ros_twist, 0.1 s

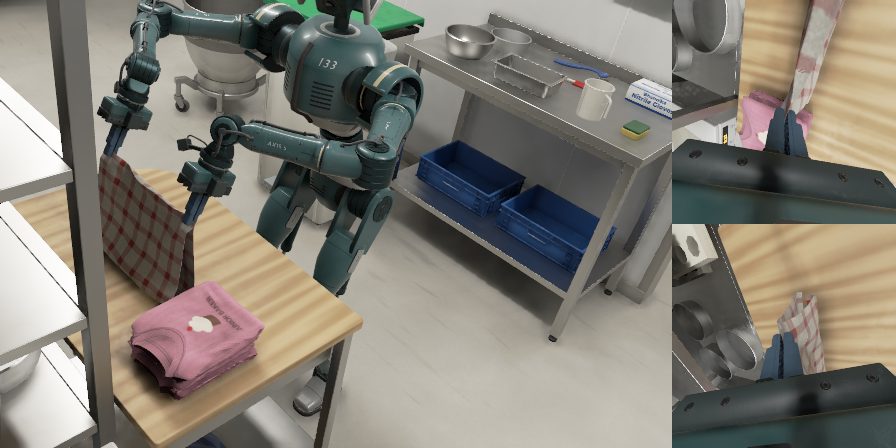R 575 -163 1026, 44 0 -90, -90 1 -44, 2. L 573 155 1023, 42 -1 -91, -91 0 -42, 2. Base. Camera 1255 1126 1892, -62 -52 -58, -71 69 14

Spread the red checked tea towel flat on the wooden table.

right_twist: {linear: {x: -0.085, y: 0.001, z: -0.052}, angular: {x: -0.03, y: -0.03, z: 0.00}}
right_gripper: {position: 0.000}
left_twist: {linear: {x: -0.088, y: 0.001, z: -0.048}, angular: {x: 0.00, y: 0.00, z: 0.00}}
left_gripper: {position: 0.001}
cmd_vel: {linear: {x: 0.000, y: 0.000}, angular: {z: 0.00}}
